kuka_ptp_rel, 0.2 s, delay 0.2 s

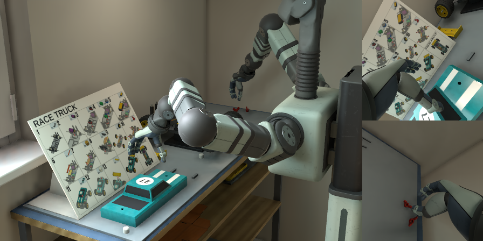R joints 143 8 -47 102 -23 -5 9, 488 -505 75, 0 1 -100, 83 -56 0, 24, tips 12 21 105, 20 57 105, 5 57 106, -8 34 55. L joints 146 64 59 129 69 -1 -37, 442 258 114, 0 1 -100, -98 17 1, 81, tips 13 16 99, 17 -95 101, 4 -96 102, -11 -96 99. Torso joints 578. Base. Camera -366 1506 772, 46 -82 -35, -88 -48 -1

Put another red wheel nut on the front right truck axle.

R: PTP_REL {A1 -2.89, A2 1.11, A3 1.39, A4 0.31, A5 0.98, A6 3.34, A7 0.49}
L: PTP_REL {A1 -0.05, A2 -0.08, A3 0.00, A4 -0.06, A5 -0.03, A6 0.00, A7 0.00}
